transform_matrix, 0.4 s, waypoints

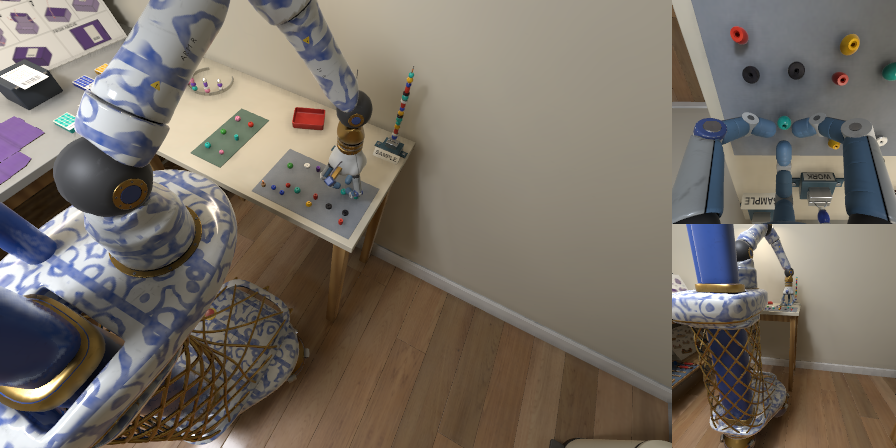R 453 -199 808, 0 0 -100, 50 86 0, 20, tips 0 -18 132, 16 9 132, -15 9 132. Base. Camera -61 -405 1479, 50 21 -84, 47 -88 6
matrix: -0.864 0.504 -0.002 0.453 0.504 0.864 0.000 -0.199 0.001 -0.001 -1.000 0.808; gripper: 0.020; thumb: 0.000 -0.018 0.132; index: 0.016 0.009 0.132; middle: -0.015 0.009 0.132
base: 0.000 0.000 0.000

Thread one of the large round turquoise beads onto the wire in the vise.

matrix: -0.864 0.504 -0.001 0.454 0.504 0.864 0.000 -0.199 0.001 0.000 -1.000 0.782; thumb: 0.000 -0.017 0.132; index: 0.016 0.009 0.133; middle: -0.015 0.009 0.133
